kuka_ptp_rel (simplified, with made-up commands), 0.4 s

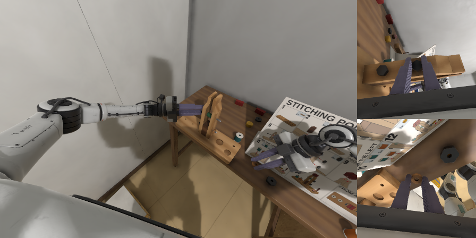R joints 75 63 -93 99 -79 62 -74, 440 -245 54, -1 39 -92, -97 -23 -9, 25. L joints 68 35 -101 66 21 48 139, 592 27 164, 28 -96 -1, 0 -1 100, 22. Torso joints 393. Base. Head 15 47. Camera 147 21 561, 66 18 -73, 26 -97 0

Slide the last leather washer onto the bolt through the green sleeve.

R: PTP_REL {A1 -14.74, A2 6.43, A3 9.49, A4 0.33, A5 27.44, A6 -19.89, A7 -17.51}
R: GRIP(0.4)
L: PTP_REL {A1 0.00, A2 -0.18, A3 0.01, A4 -0.18, A5 0.01, A6 0.00, A7 0.03}
L: GRIP(0.1)
